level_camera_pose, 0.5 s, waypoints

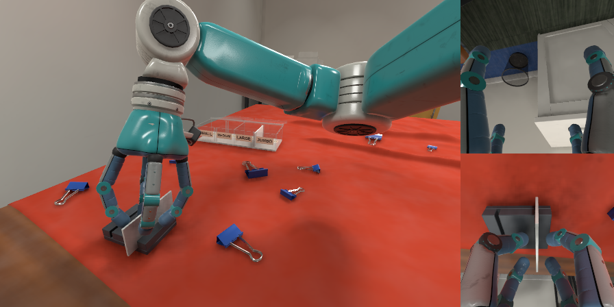R -104 173 226, -13 93 -33, 40 -26 -88, 32, tips 0 -23 123, 23 0 123, 0 23 123, -23 0 123. L -480 47 3, -28 93 24, 4 26 -97, 126, tips 0 73 123, 73 0 123, 0 -73 123, -73 0 123. Base. Head -43 22. Camera 951, 0 37 93, 100 0 0
R474543306487593467540474412032t500500500i500500500m500500500r500500500 L380512251472593524504526403126t500500500i500500500m500500500r500500500 B500500500 E500500

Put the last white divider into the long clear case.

R474543307487593467540475412032t500499500m500501500 B501500500 E502500
